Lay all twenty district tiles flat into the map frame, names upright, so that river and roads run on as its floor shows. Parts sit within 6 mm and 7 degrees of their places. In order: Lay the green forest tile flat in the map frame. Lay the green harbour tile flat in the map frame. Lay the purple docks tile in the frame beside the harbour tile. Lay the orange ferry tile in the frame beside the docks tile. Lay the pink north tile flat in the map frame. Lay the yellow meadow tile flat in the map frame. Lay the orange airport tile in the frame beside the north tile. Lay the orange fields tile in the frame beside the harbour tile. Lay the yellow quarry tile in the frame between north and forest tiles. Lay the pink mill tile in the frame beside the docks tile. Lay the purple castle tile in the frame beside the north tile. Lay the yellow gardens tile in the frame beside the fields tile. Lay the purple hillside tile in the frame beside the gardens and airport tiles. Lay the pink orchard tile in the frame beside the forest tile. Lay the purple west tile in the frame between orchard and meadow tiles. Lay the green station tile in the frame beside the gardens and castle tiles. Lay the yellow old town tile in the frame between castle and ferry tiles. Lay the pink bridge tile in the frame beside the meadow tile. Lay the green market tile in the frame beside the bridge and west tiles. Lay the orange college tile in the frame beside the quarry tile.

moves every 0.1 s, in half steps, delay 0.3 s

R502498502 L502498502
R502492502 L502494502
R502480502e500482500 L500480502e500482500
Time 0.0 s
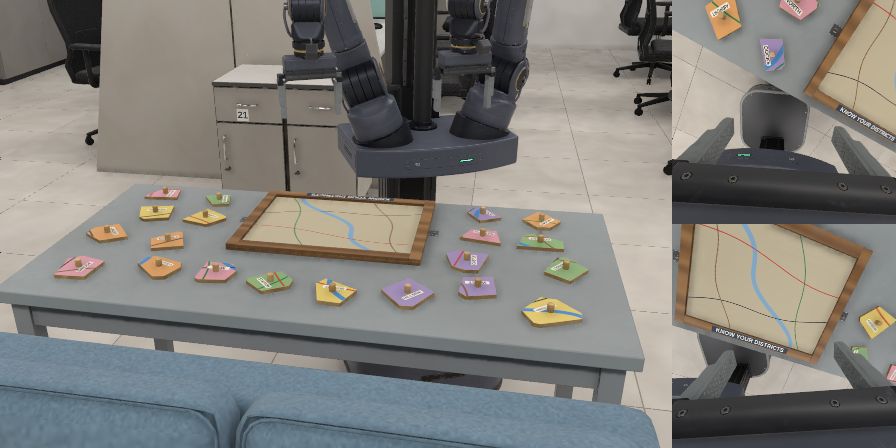C524 R484605634500600500402500480110e486526710 L570607650500600500402500480110e613526711

R500462504e500464500 L500462504e500464500
R500448504e500452502 L500448504e500452500
R502444504e500454502 L502446504e500454502
R502446502e500454500 L502446502e500454502
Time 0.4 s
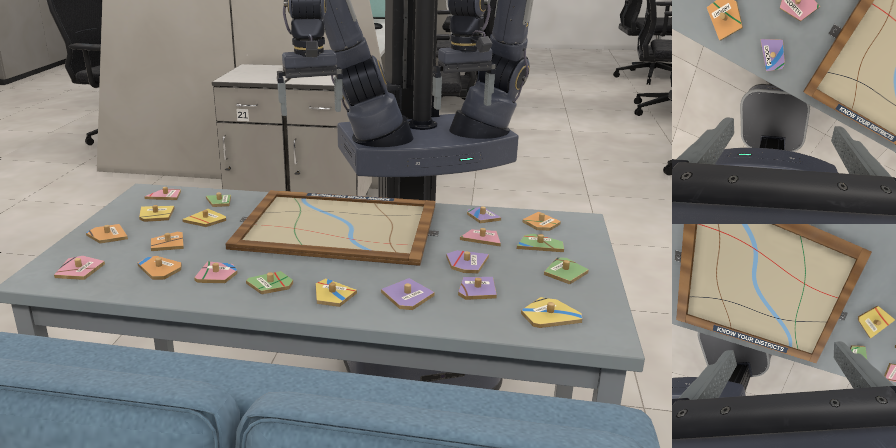C524 R484601634500600500402500480110e486523710 L570603650500600500402500480110e613522711

R502454502e500456498 L502454502e500456500
R500462502e500458498 L502464502e500458496
R502476502e500464496 L502478502e498464496
R502490502
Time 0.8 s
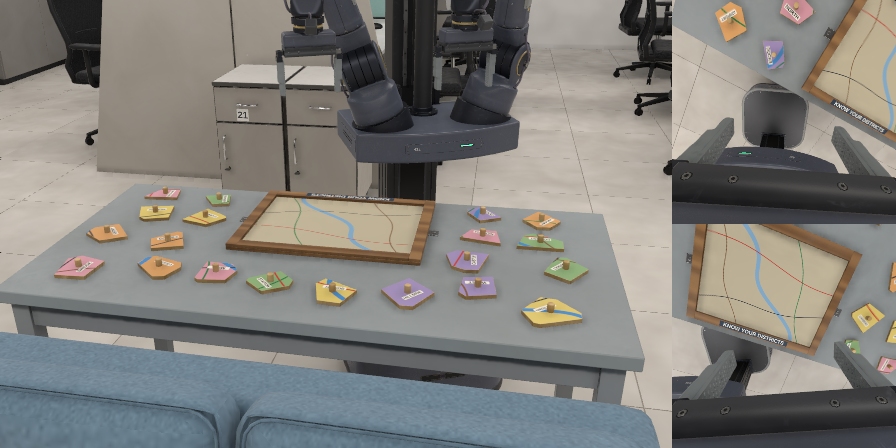C524 R484591635500600500402500480110e486513711 L570593650500600500402500480110e613513712

hold
hold
hold
hold
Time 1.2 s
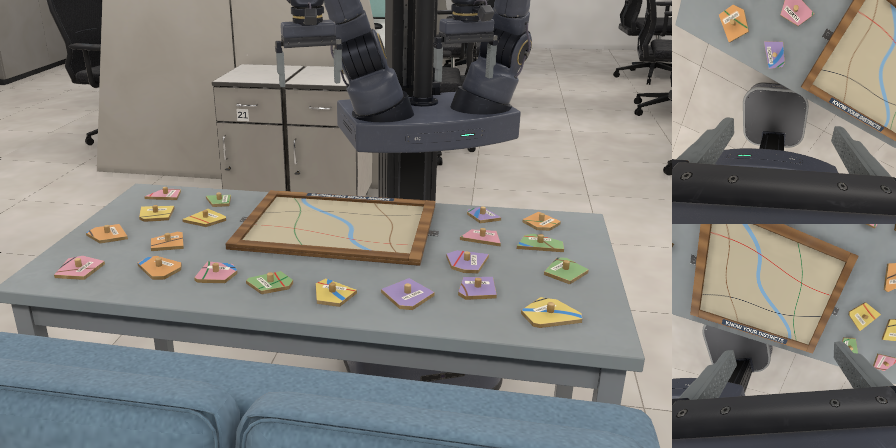C524 R484588634500600500402500480110e486509710 L570590650500600500402500480110e613508711

B501496496
B504486484
B508471467
B511457450
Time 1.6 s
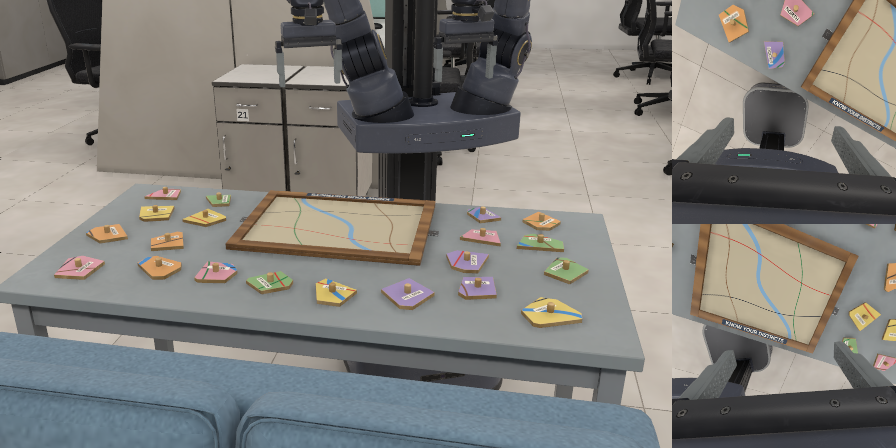C524 R483588635500600500402500480110e486509710 L570590650500600500402500480110e613508711

B513447439
B514441432
B514443434
B513449440
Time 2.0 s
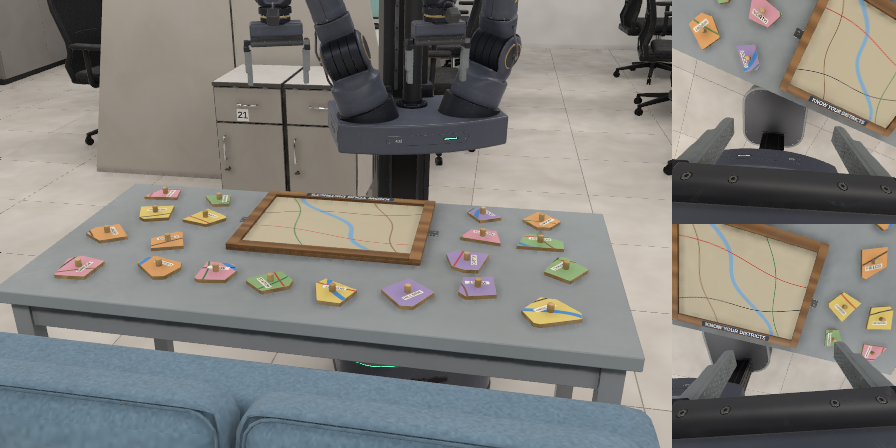C524 R456588638500600500400500493110e468509713 L544590642500600500400500493110e593508698

B511458451
B507473468
B503487485
hold
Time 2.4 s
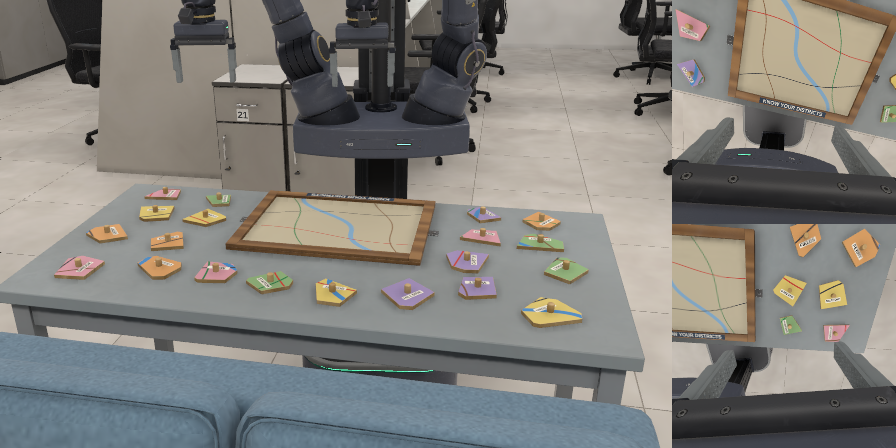C524 R418588649500600500401500510110e444509721 L505590638501600500401500510110e565508684

hold
hold
hold
hold
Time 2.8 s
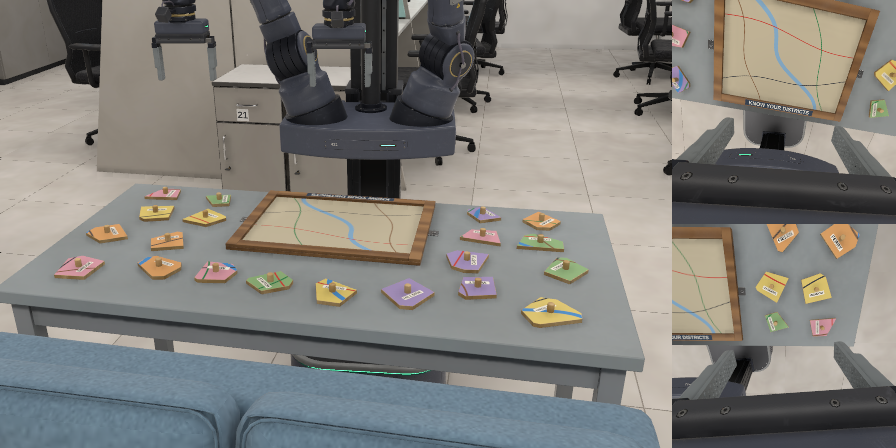C524 R414588652500600500401500512110e440509723 L501590638500600500401500513110e561508683

hold
hold
R504510504500502500460 L520508495500500500460
R506524506500502500460 L537520488500500500460
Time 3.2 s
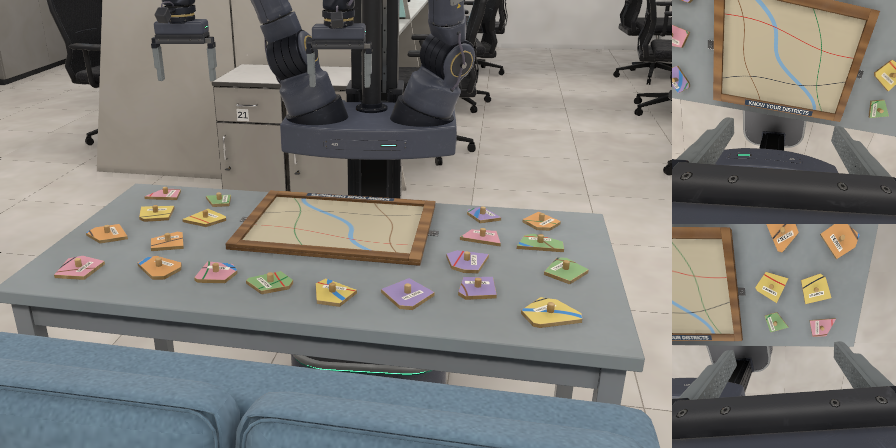C524 R413588651500600500401500513110e440509722 L500590638500600500401500513110e561508683

R509538509500506500460 L557532478500500500460
R509546511500508500460 L570540471
R509554511500510500460 L584548467
R511562513500512502460 L592554464500500500460
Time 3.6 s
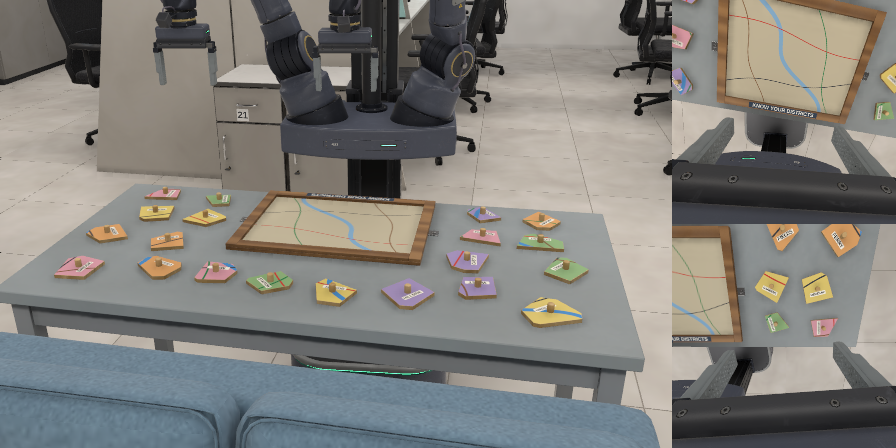C524 R414594652500600500401500515086e440509722 L508595635500600500401500513107e563508682

R513564513500514502460 L594554464498500500460
R513564513500514500460 L596554464498500500460
R511562513498512500471 L594554464500500500473
R511564513498512500500 L596556462
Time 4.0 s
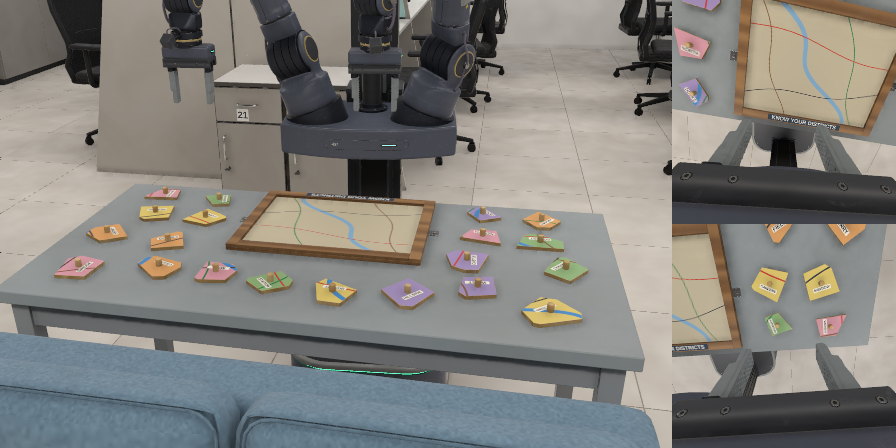C524 R416605654500600500403500523058e439509719 L524605628500600500401500513056e570509679

R511562513500514500500 L592554462
R511564513500514500500 L594554462
R511564513500514500500 L594554462
R511564513500512500500 L596556462
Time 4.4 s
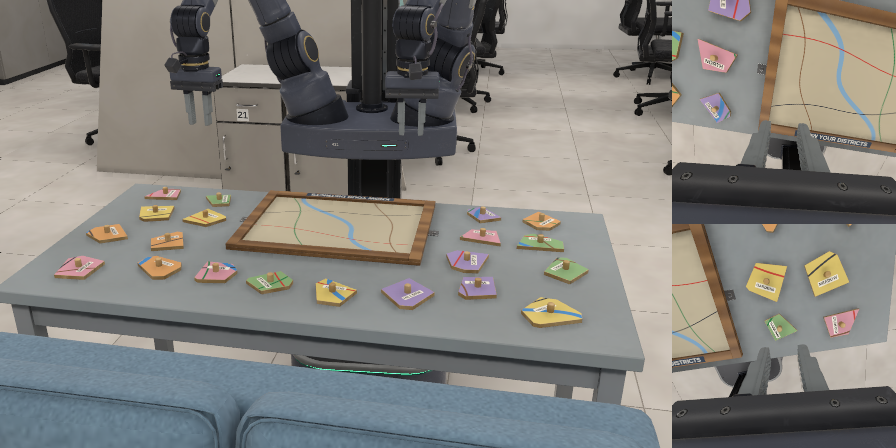C524 R418619657500600500405500532029e437510715 L543616620500600500401500513029e575511674

R511564513500512500500 L594556462
R509564513500512500500 L592554464
R509564513500514500500 L594554464
R509562511498514500500 L592552462
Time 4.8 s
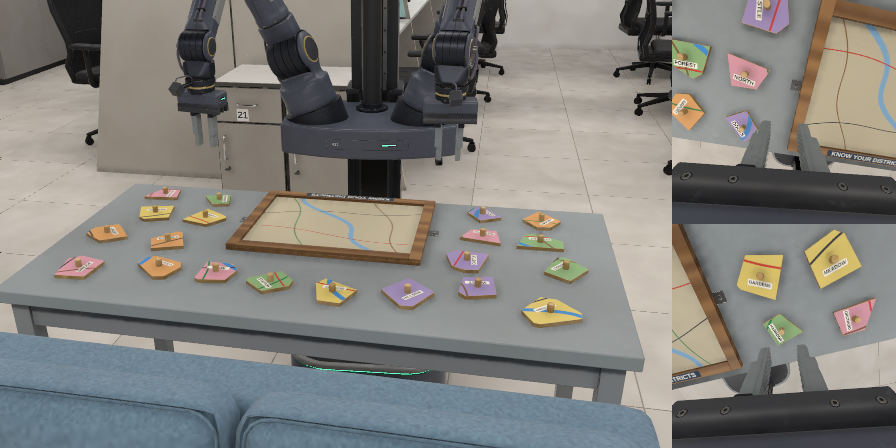C524 R420632659500600500409500540029e434513707 L562628611500600500401500513029e579516666

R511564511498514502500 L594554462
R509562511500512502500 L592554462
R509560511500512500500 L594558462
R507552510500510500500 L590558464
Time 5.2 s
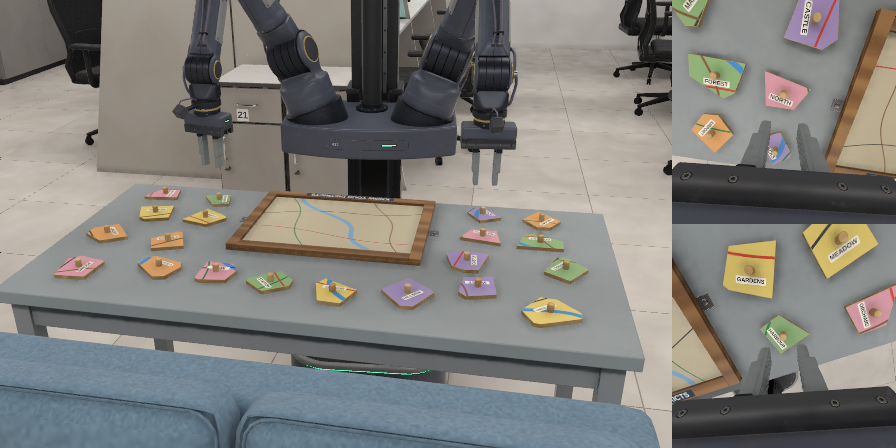C524 R422646661500600500413500549029e431517696 L581639603500600500401500513029e586523657

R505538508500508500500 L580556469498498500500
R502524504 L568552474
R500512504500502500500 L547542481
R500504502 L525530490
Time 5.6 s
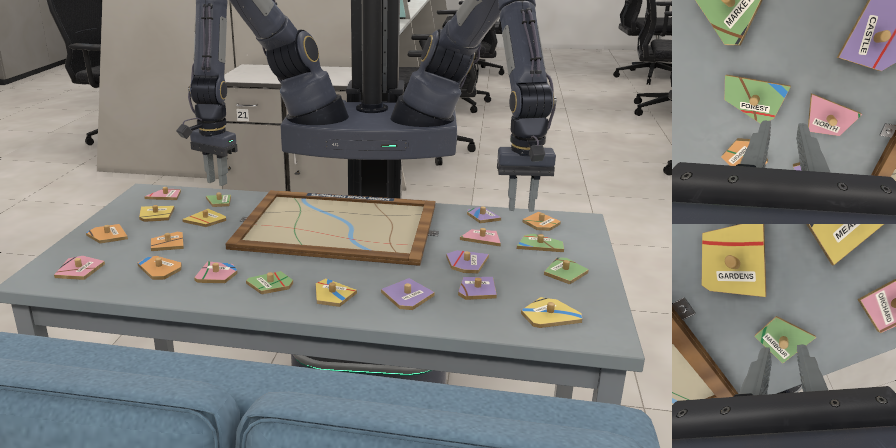C524 R423657663500600500417500555029e429523686 L599651596500600500401500512029e594535648

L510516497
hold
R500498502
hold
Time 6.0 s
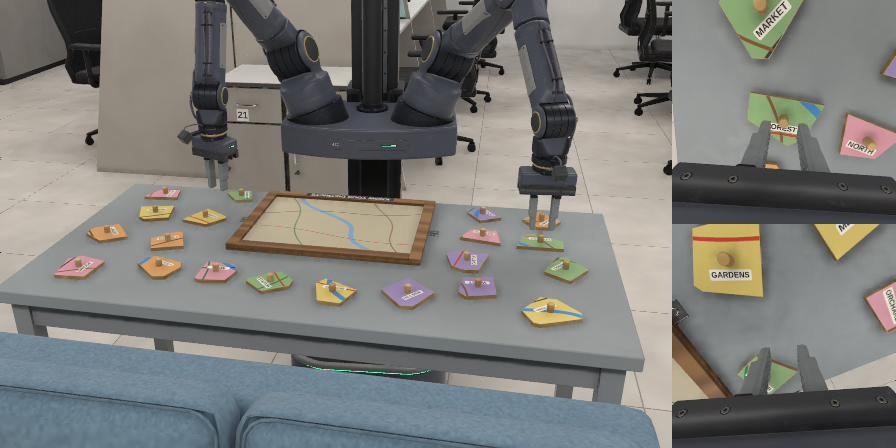C524 R423659663500600500417500556029e428525684 L606659593500600500401500512029e598541644

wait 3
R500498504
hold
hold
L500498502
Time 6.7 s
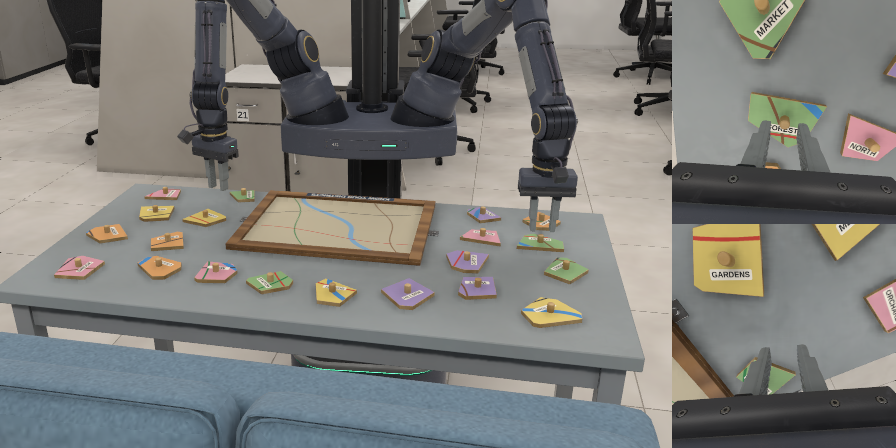C524 R423658663500600500417500556029e428524684 L606659593500600500401500512029e597541644

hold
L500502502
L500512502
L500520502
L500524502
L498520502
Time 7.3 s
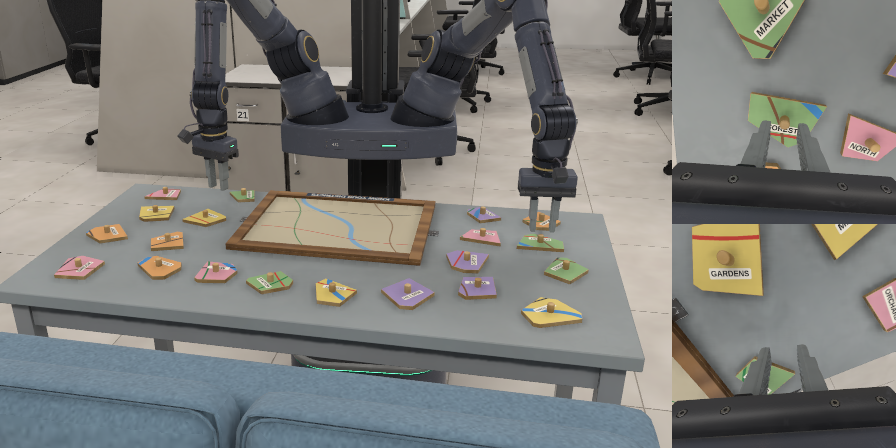C524 R423658663500600500417500556029e428524685 L606660593500600500401500512029e597542644

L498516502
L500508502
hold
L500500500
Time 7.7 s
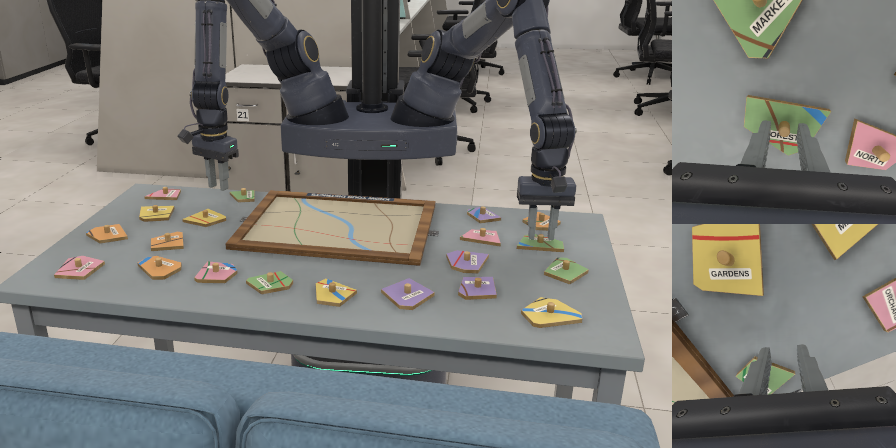C524 R423658663500600500417500556029e428524685 L606664593500600500401500512029e598545642

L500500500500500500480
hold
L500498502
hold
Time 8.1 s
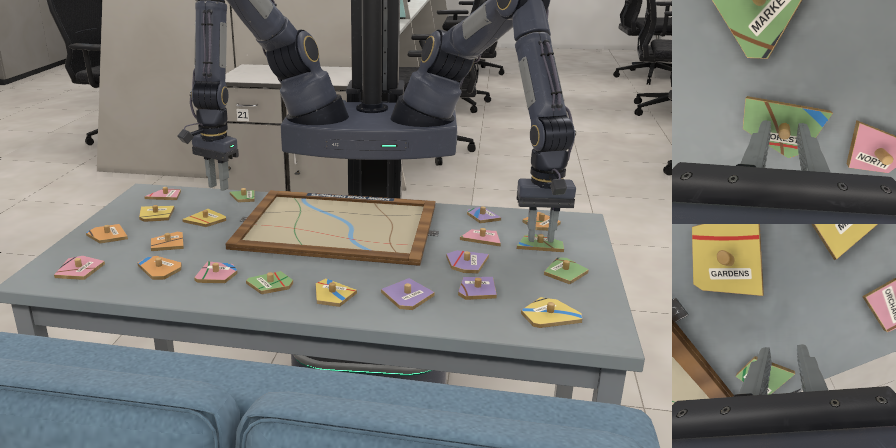C524 R423658663500600500417500556029e428524685 L606665593500600500401500512029e598545642

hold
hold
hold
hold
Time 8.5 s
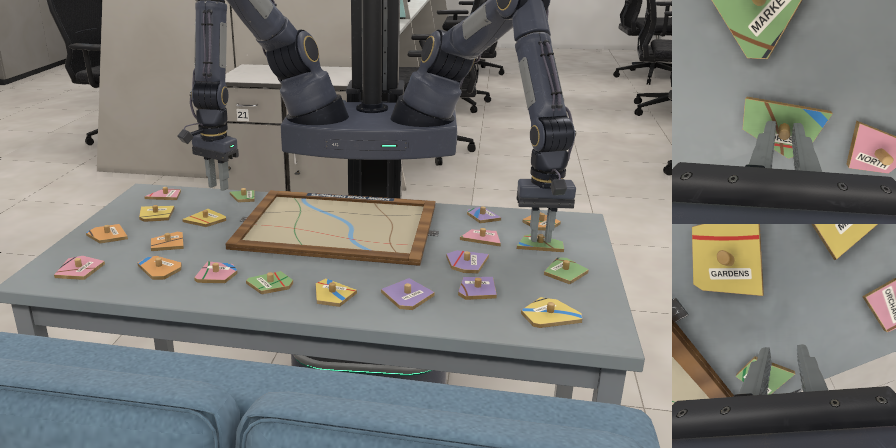C524 R423658663500600500417500556029e428524685 L606665593500600500401500512012e598545642

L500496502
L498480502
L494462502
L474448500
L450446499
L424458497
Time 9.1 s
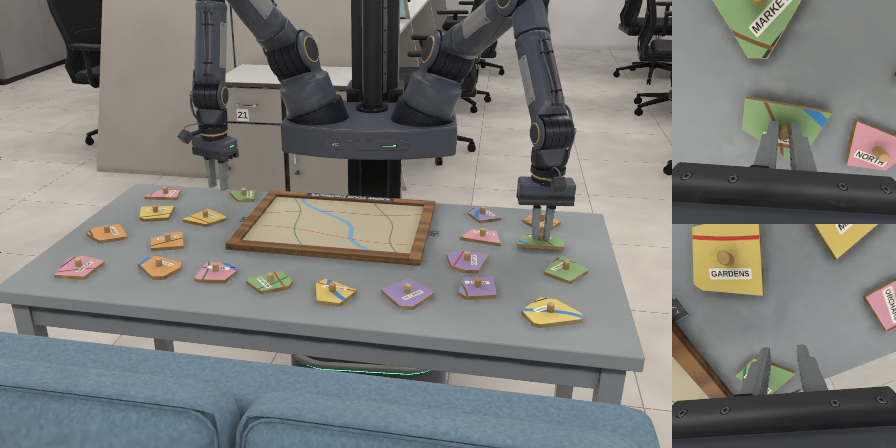C524 R423658663500600500417500556029e428524685 L605661593500600500401500512012e597543643

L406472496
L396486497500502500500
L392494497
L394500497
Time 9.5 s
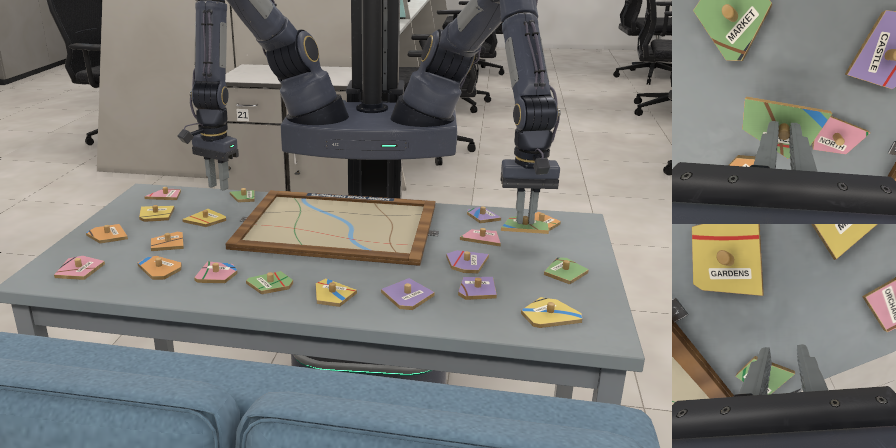C524 R423658663500600500417500556029e428524684 L591653592500600500401500512012e589536645

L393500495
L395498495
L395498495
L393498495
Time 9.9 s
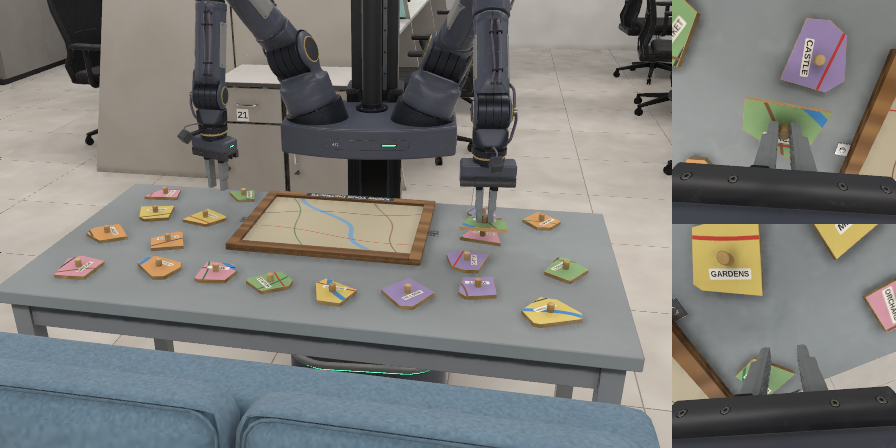C524 R423658663500600500417500556029e428524684 L569652591500600500401500512012e577535643

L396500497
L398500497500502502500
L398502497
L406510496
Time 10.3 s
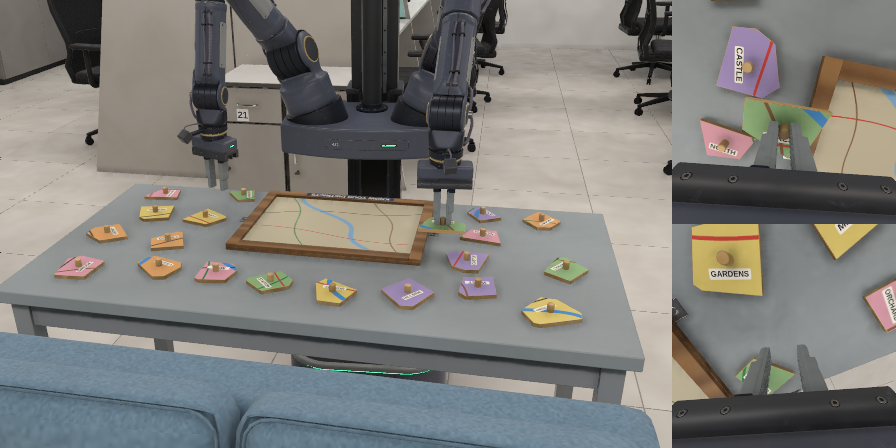C524 R423658663500600500417500556029e428524685 L547652590500600500401500513012e564537642

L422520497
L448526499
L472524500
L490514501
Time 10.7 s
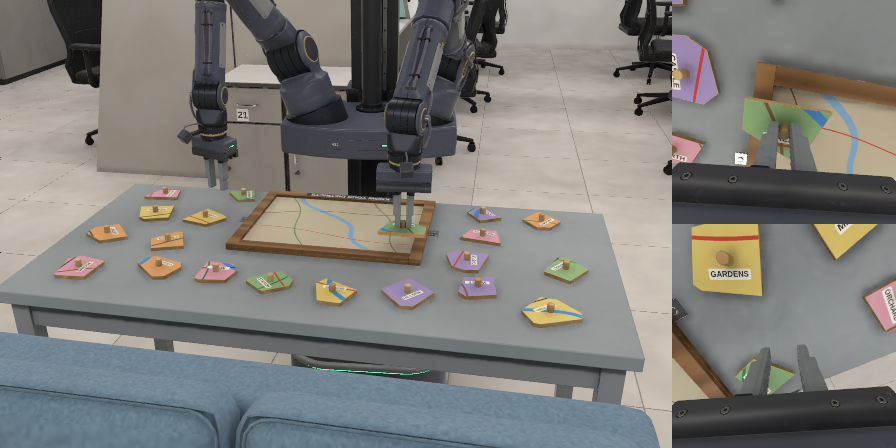C524 R423658663500600500417500556029e428524685 L528655589500600500401500513012e552542640

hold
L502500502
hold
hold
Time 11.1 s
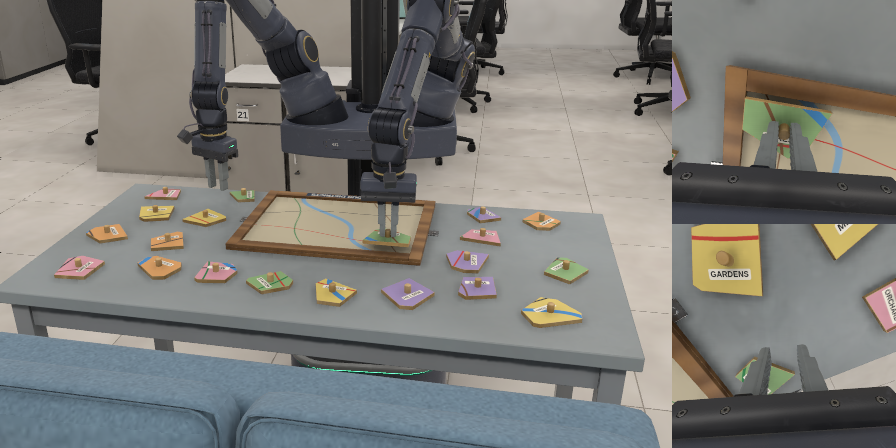C524 R423658663500600500417500556029e428524685 L524658589499600500401499513012e549545639

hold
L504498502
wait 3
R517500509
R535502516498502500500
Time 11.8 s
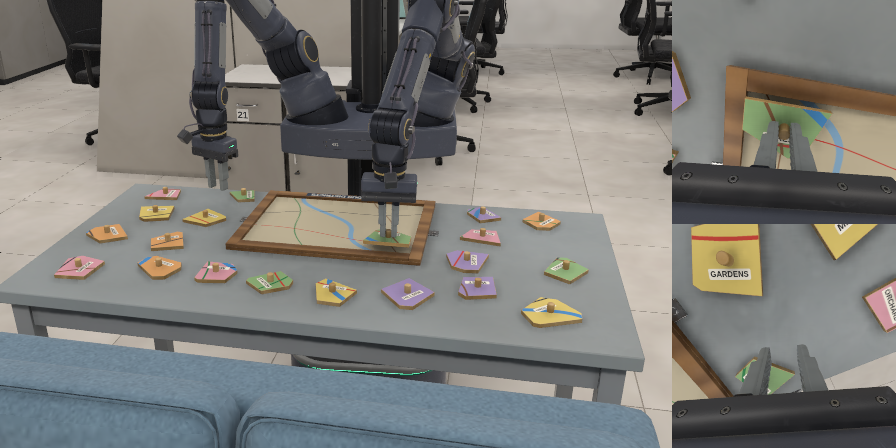C524 R423658663500600500417500556029e428524685 L524658589499600500401499513012e550545639

R556502525
R564502530
R556502527
R539504520 L502500502
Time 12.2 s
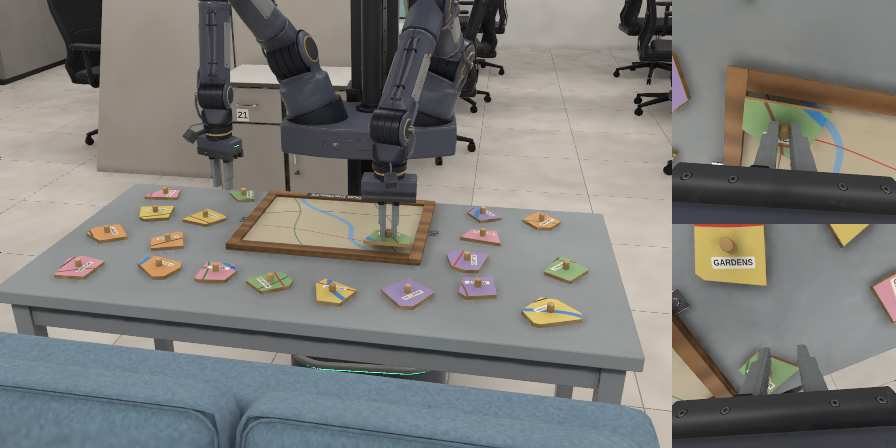C524 R429659666500600500418500557029e432524682 L524658589499600500401499513012e550545639

R521510511 L502504502
R508514505 L500510502
R502518502 L500516500
R500520500 L502518500
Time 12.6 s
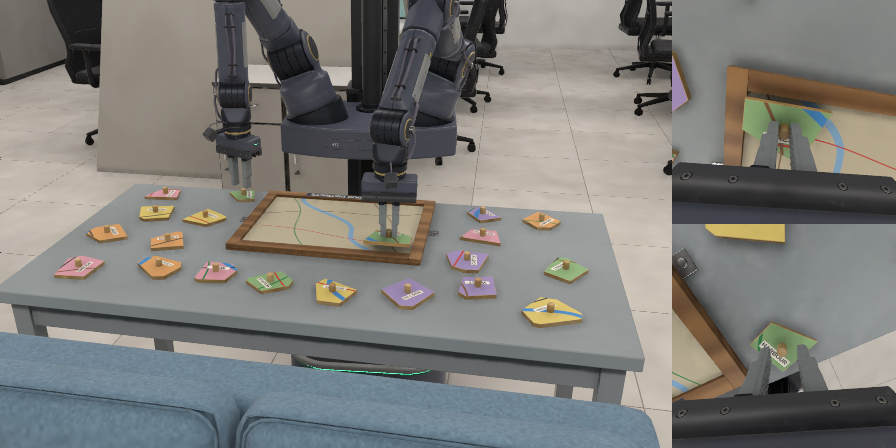C524 R438660670500600499418500557029e438524677 L524659589499600500401499513012e550545639

R500516500 L504514498
R502510502500500500480 L504510498500500498517
R502504502 L504506498
hold
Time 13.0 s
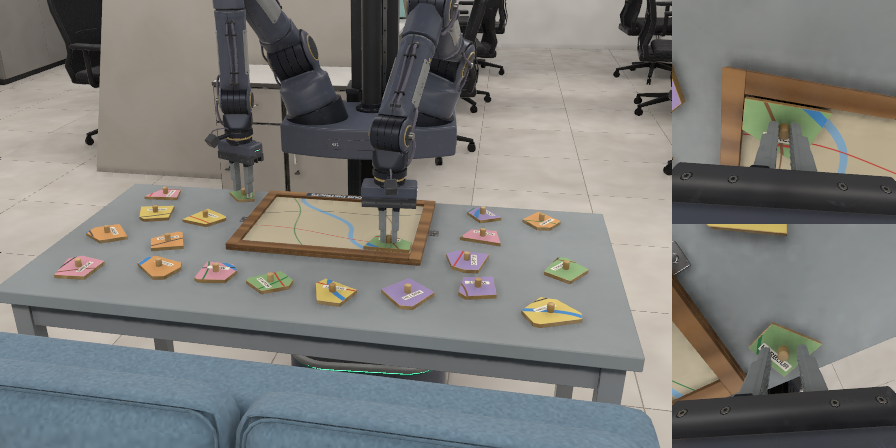C524 R438664669500600500418500557029e438527672 L524662588499600500401499513012e549547638

hold
hold
hold
R500498502500498500500 L502494502
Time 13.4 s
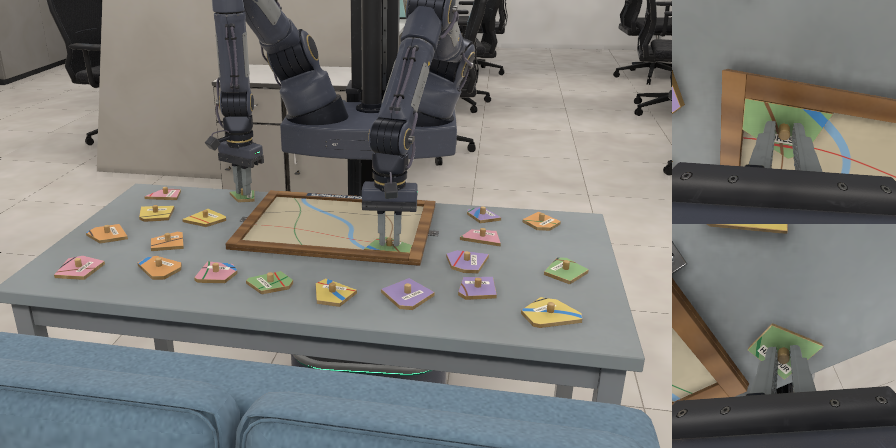C524 R438665670500600500418500557012e438528671 L525663588500600500401500513029e549548637

R500490502500494500496 L502480504
R502480502500490502500 L508464507500502502500
R506468500500480502500 L528458524500506502500
R512462497500470500500 L553464541500508500500
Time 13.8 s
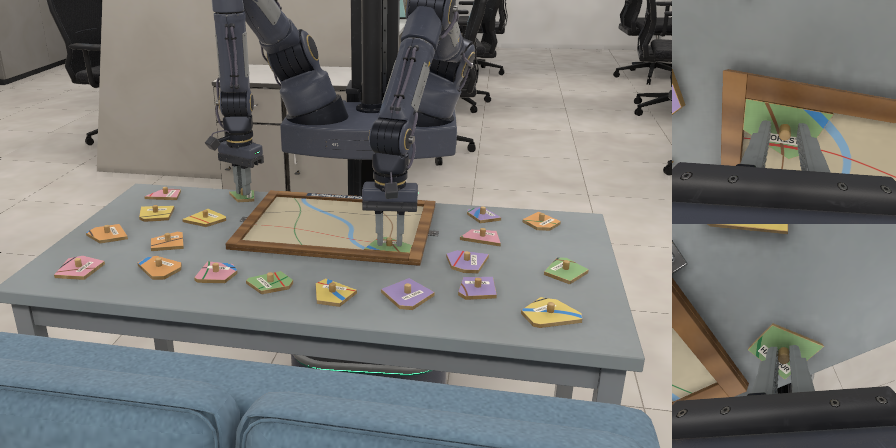C524 R438664670500600500417500555012e438527672 L525662588500600500401500513029e549547638

R522460493500460500500 L570476556500510500500
R531464488500454500500 L578486561500512500500
R539470481500450500500 L584494565500514500500
R543478481500450500500 L586498567500514500500
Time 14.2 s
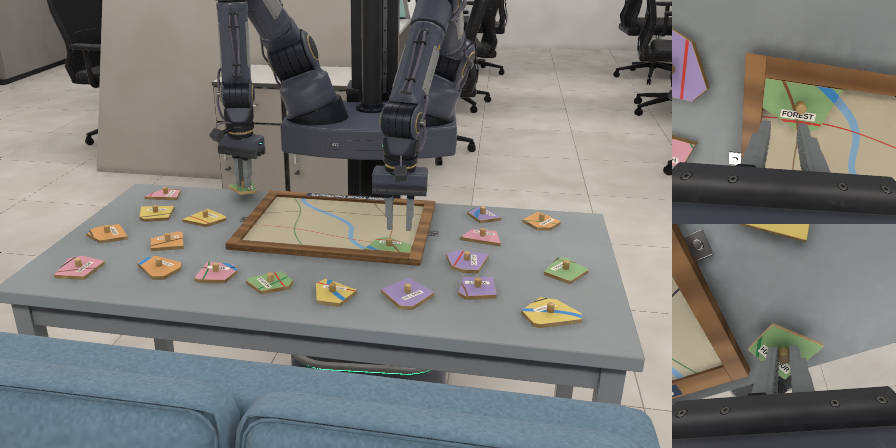C524 R440657669500600500408500538012e440521679 L534655595500600500402500518029e556538642

R547486479500450500500 L584500567500514500500
R549492479500450500500 L582498565500514500500
R547498477500452500500 L582498565500514500500
R547502479500452500500 L582498565502512498500
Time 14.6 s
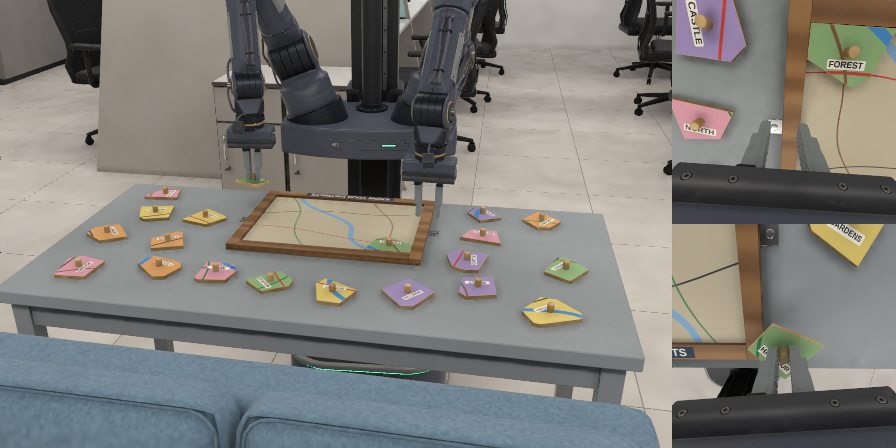C524 R448653664500600500400500503012e444518682 L551654608500600500404500528029e568530648

R547508479500450500500 L584500567502512498500
R545512479500450500500e514516469 L582502565500514500500
R539518481500456498500 L576508561500512500500
R531520486500462498500 L563512552500510500500
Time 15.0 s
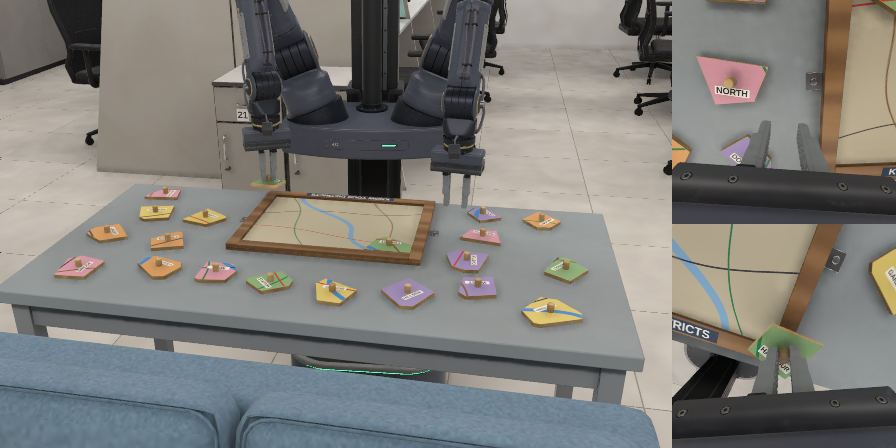C524 R459654659499600500407499464012e448519678 L570654623500600500408500538029e579525653

R520520493500472500500 L544516537500508500500
R510516497498482500500 L527518522
R502508500498492500500 L511512509
R500502502500496500500
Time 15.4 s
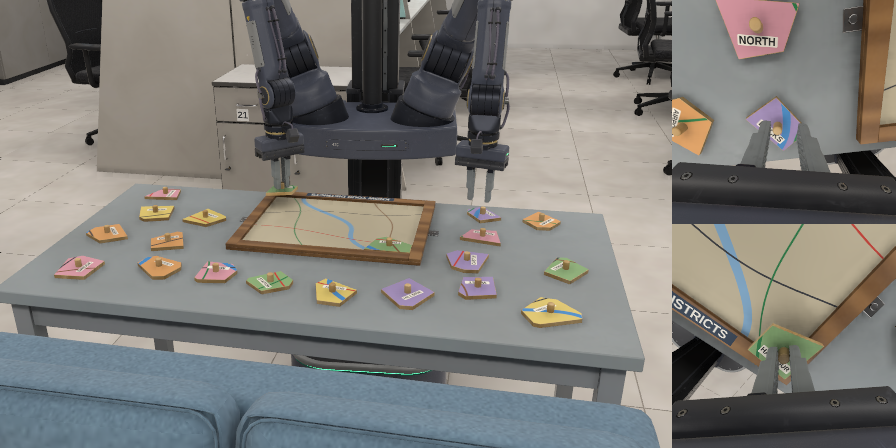C524 R464657656500600500418500443012e451523671 L581657631499600500410500544029e588524657

hold
hold
hold
hold
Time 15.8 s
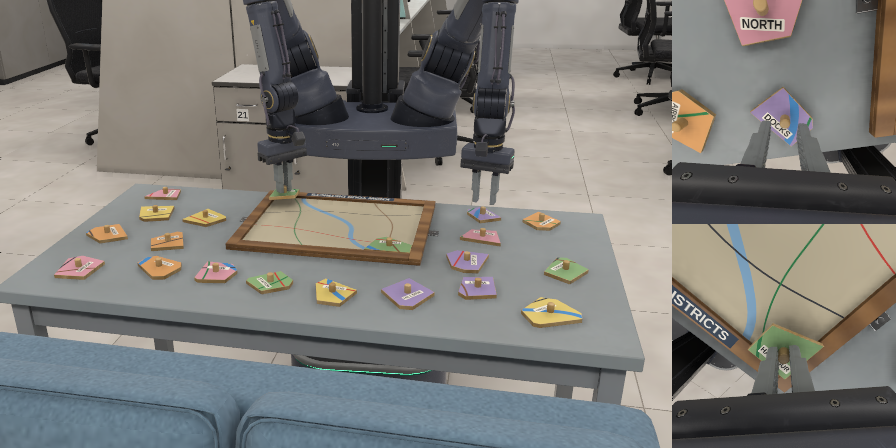C524 R465658656500600500420500440012e452524670 L583659632500600500411500545029e589525656

hold
L498500502500502500500
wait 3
R500504502 L498508502
R500510502 L498516502
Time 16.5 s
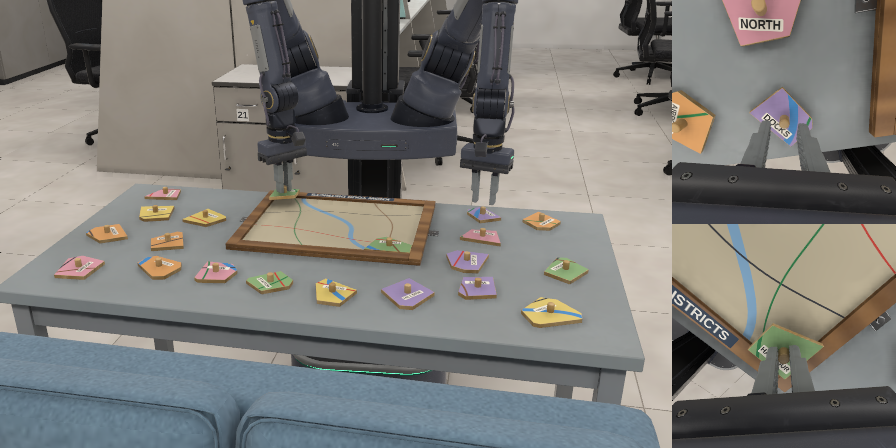C524 R465658656500600500420500440012e452524670 L583659632500600500411500545029e589525656

R500516500 L500522500
R500518502 L502522500
R498516504 L500520502
R496512504 L500514502
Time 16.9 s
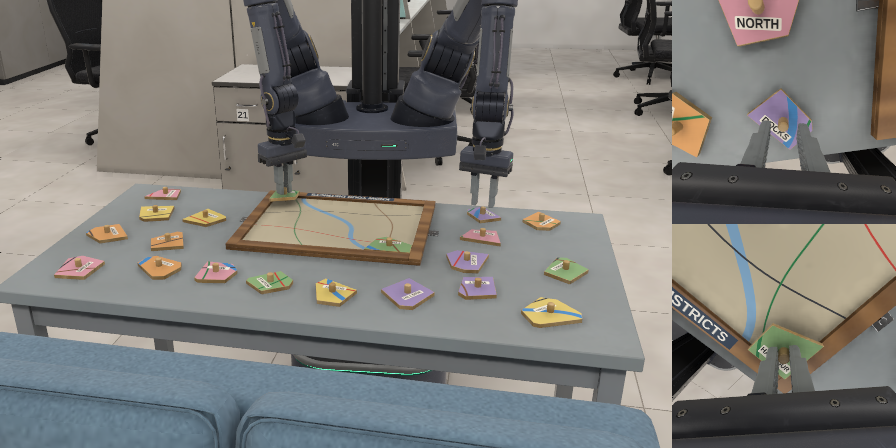C524 R465660656500600500420500440012e454525668 L582661632500600500411500545029e588527653

R496506504
hold
hold
R498500504500500500517 L500498502500500500480
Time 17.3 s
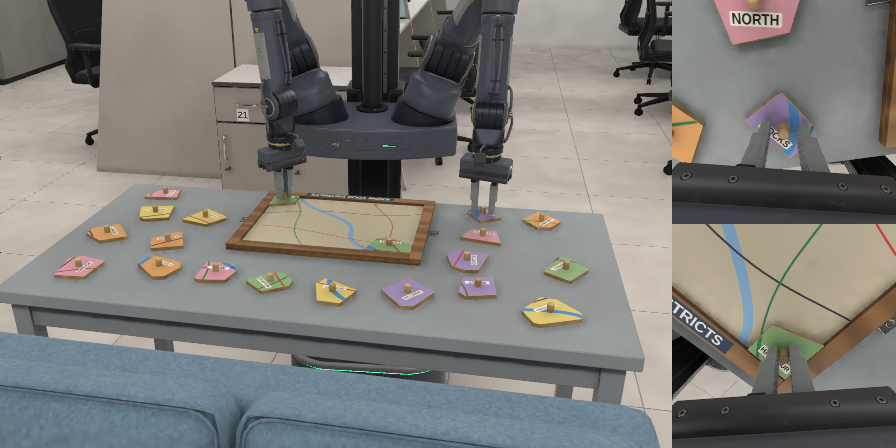C524 R464663656500600500420500440012e456527665 L583665632500600500411500545029e587530650

hold
hold
R500500502 L498500500
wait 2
R500496500 L500496502
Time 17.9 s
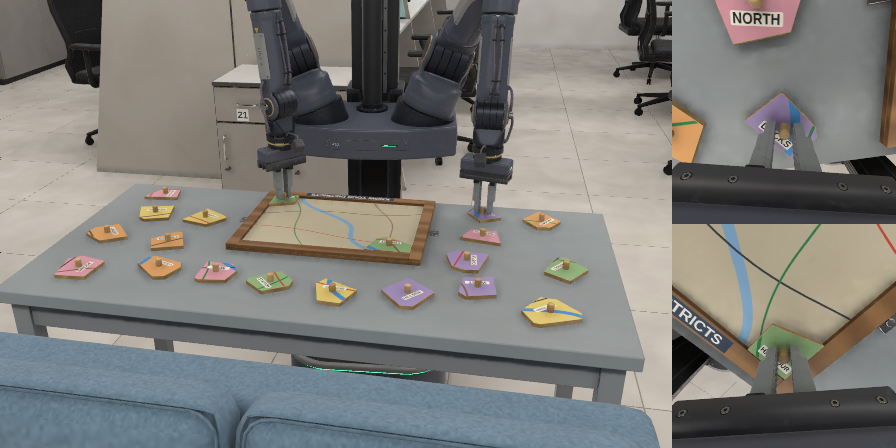C524 R464663657500600500420500440029e456527665 L583665632500600500411500545012e588530650

R496480500500502500500 L498478502500496500497
R488462497500506500500 L490458505500492500497
R461460486500510500500 L467446510500488498497
R434466474500514500500 L441446514500484498497
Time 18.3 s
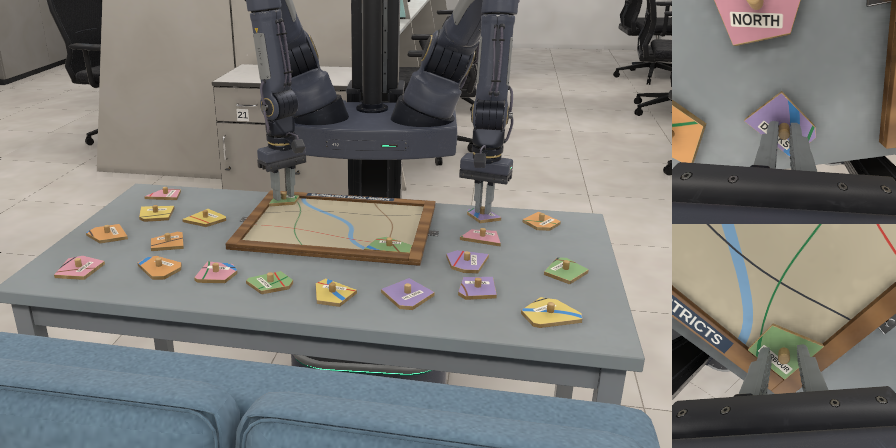C524 R464662656500600500420500441029e455526666 L582663632500600500410499544012e588529651

R410480464500518500500 L413462518500480500497
R399488458500520500500 L397476523500474500497
R393494457500522500500 L385490525500472500497
R393498457498522500500 L387496525500472500497
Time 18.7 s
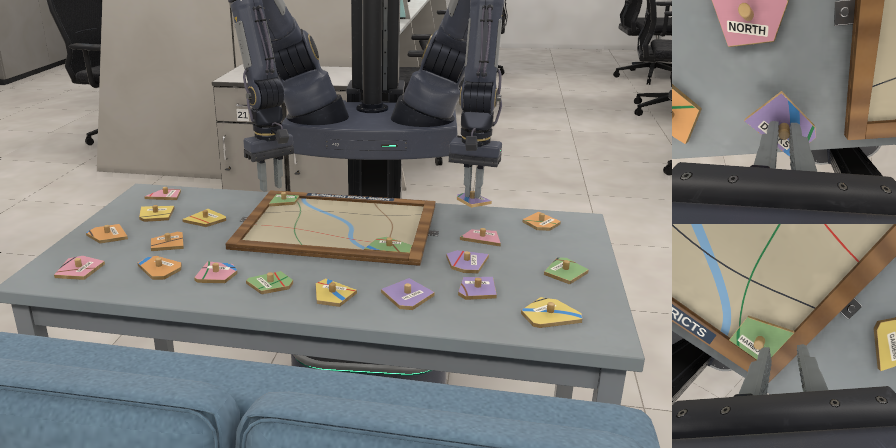C524 R452655651500600500414500448029e439523677 L572654635500600500406500534012e580521659

R393500457498524500500 L387500525500472502497
R393498455500524500500 L385498523500470502497
R395498455500522500500 L385498523500472500497
R397498456500522502500 L387500525500472500497
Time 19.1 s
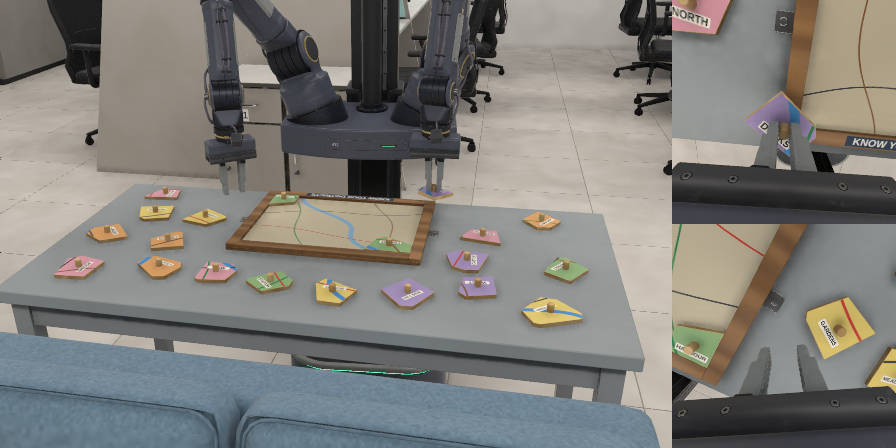C524 R430654642500600500407500463029e427528681 L548652639500600500401500515012e559519661

R395498457498524502500 L387500525500472502497
R395498455498524500500 L387498525500472502505
R395498457500522500500 L387498523500472502500
R393498455500522502500 L385500523500472500500
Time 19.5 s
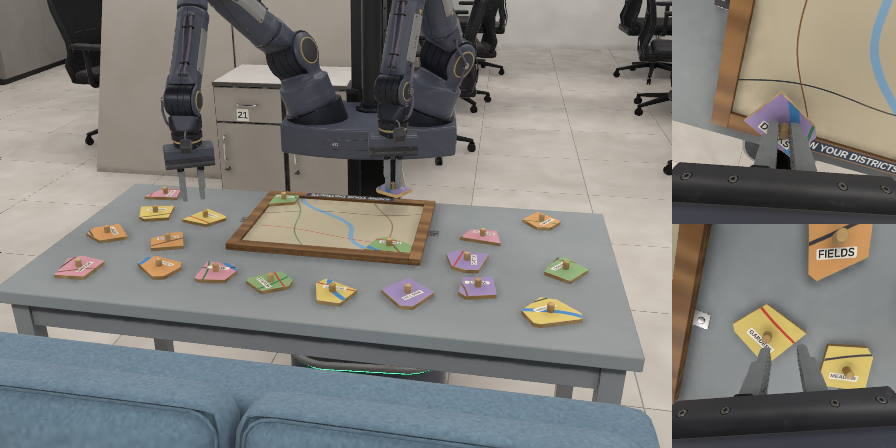C524 R408654633500600500402500479029e419534681 L524652644501600500400501494012e540521667

R395498455498522502500 L389500523500472500500
R395498455498524502500 L389502525500472502500
R405504460500522500500 L399510522500474502500
R418510465500518500500 L415520519500478502500
